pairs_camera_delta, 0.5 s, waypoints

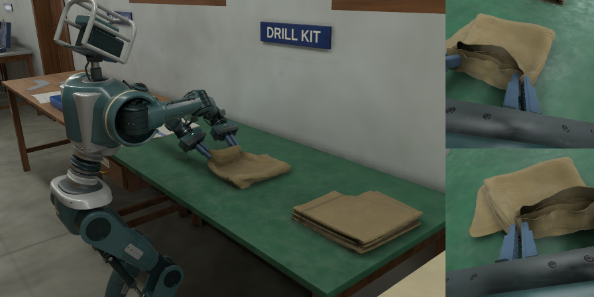R 55 -4 1873, 50 74 -44, -81 23 -54, 7. L -53 26 1798, 73 64 -25, -62 45 -64, 6. Base. Camera 1519, -4 -94 -35

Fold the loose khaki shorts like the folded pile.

R: position x=-4 y=+12 z=+15 rotation rx=+0.1 ry=+0.0 rz=-0.1 grip=-1 | L: position x=-4 y=+11 z=+15 rotation rx=+0.5 ry=+0.3 rz=+1.0 grip=+1 | base forward=+0 left=+0 turn_left=+0.0
